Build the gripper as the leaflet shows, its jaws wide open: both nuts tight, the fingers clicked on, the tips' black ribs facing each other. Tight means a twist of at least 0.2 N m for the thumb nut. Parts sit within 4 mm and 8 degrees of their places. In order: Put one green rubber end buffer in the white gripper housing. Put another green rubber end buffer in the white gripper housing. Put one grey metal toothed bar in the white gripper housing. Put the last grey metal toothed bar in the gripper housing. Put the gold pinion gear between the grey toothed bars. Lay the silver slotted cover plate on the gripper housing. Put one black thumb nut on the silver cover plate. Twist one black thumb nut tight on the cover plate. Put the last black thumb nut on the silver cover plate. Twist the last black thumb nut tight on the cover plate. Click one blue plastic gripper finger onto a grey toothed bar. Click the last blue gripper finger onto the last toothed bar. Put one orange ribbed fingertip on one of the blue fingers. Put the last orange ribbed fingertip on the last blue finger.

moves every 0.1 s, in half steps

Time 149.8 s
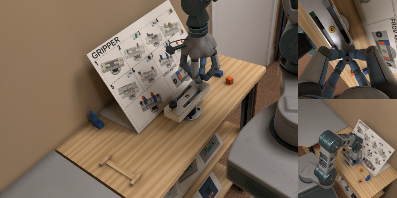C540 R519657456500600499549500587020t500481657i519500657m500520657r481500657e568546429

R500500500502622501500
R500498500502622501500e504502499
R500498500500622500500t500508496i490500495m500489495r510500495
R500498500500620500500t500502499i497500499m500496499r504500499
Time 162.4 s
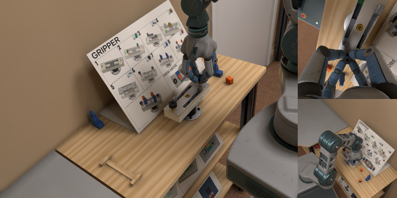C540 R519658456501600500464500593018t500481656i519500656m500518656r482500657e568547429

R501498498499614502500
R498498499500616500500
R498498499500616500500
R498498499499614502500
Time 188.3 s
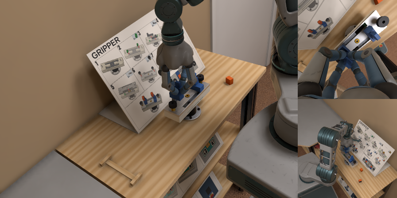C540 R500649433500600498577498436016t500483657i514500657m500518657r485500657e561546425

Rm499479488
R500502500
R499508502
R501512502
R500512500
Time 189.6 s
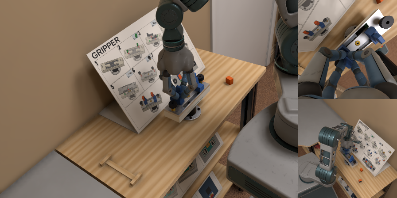C540 R500653433500600498577498436016t500483657i514500657m500518657r485500657e559548425

R500514500t500513493i477500487m499477487r520500489e494504498
R500518500t500515492i475500484m499474485r522500487
R498516501500500500500t500517491i472500482m499471482r525500484
Rt500518490i472500481r527500482
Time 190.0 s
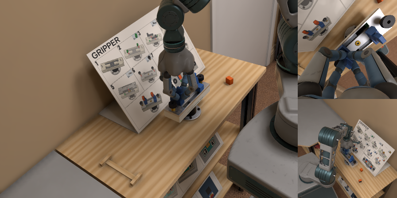C540 R500654433500600498577499436016t500484656i514500657m500518657r485500657e558548425

R498508501
R498500501
R498494501
R499490502
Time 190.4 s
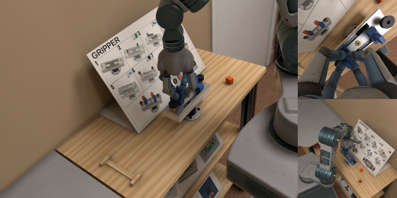C540 R500653433500600498577498436016t500484656i514500657m500518657r485500656e559548425

R500490500t500516491i475500484m500475485r524500485
R500492500t500518490i473500483m500473484r526500484
Ri472500481m500472482r527500482
hold
Rt500519489m500472483
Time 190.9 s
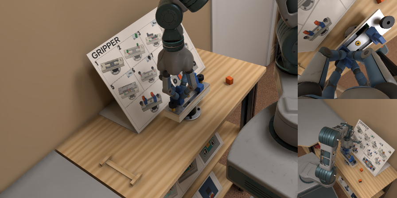C540 R500653433500600498577498436016t500484657i514500657m500518657r485500657e559548425

R500494500t500510495i485500492m500485493r514500492
R500498500t500501500i500500501m500501500r500500501
R500500500t500498500i502500500m500502500r498500500
Rt500496500i504500500m500504500r496500500
Rt500494499i508500499m500505499r493500499
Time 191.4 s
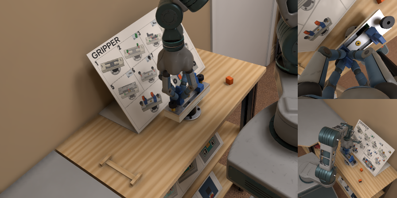C540 R500653433500600498577499436021t500481657i517500658m500521657r483500657e559548425

Rt500494500i508500499m500505500r493500500
Rt500497500i506500500m500503500
R502496501t500499501m500500501
R502474501
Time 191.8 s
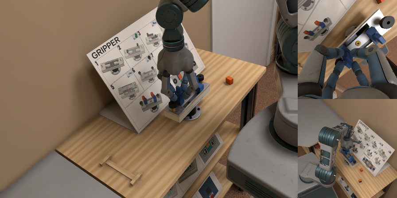C540 R500653433500600498577499436031t500476657i524500657m500525657r476500657e559548425

R502452501500502500500
R512444509500514500500m500499500
R527450524501530498500
R552458547502554499500
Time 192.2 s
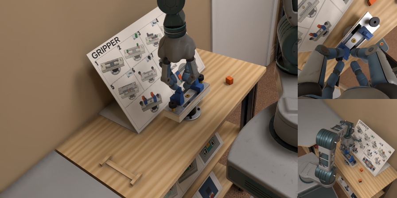C540 R502643436500600498570499428030t500476658i524500657m500524658r476500657e566546424

R575466567502576499500
R593486580502588499500
R596508585501590498500t500499500i501500500m500501500r499500500
R592532582501590498500
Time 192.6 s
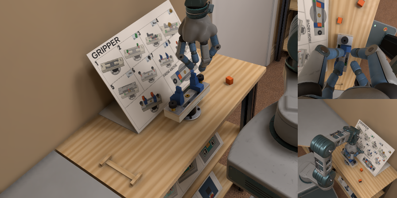C540 R520639451500600500517500401030t500476658i524500657m500524658r476500657e580544423

R589550579501588498500
R585568572501588498500
R578580566500588500500
R568590557502586501500
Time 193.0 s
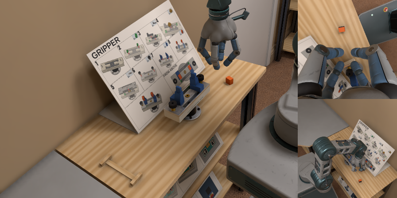C540 R538653467500600499454499411031t500475658i525500657m500525658r475500657e581546427

R559594551502582501500e484524554
R542584536502568499500e482528551
R527564524502550499500
R512534511502526501500
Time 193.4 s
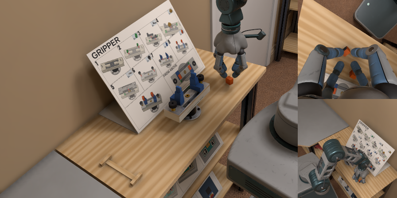C540 R548670475500600499417500444031t500475658i525500657m500525658r475500657e577551438

R503512505
hold
hold
hold
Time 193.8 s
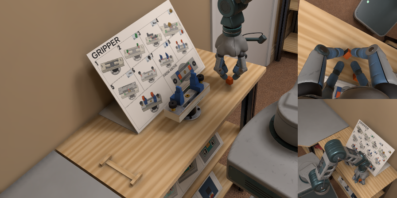C540 R548672475500600500415500448031t500475658i525500657m500525658r475500657e577551439

hold
R500514500500498500500
R498528499
R498534499500498500500
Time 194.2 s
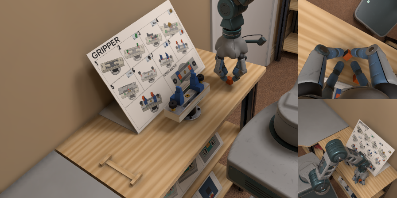C540 R548674475500600500415500447031t500475658i525500657m500525658r475500657e576552440

R500528500500498500500
R502516499
hold
hold
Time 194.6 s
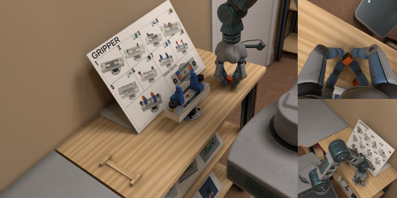C540 R548678475500600500416500446031t500475658i525500657m500525658r475500657e574554443

Rt500505500i495500500m500494500r505500500
hold
Rt500506500m500494500r505500500
Rt500506500i495500500m500494500r505500500
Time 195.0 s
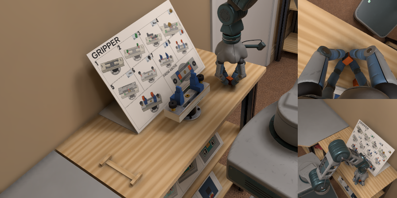C540 R548678475500600500416500446020t500481658i521500657m500519658r480500657e574554443

Rt500506500i495500500m500494500r505500500
Rt500506500i498500500m500494500r501500500
Rt500503499i496500498m500496498r504500498
Rt500507495i489500494m500489493r511500494
Rt500511493i482500490m500482489r518500490
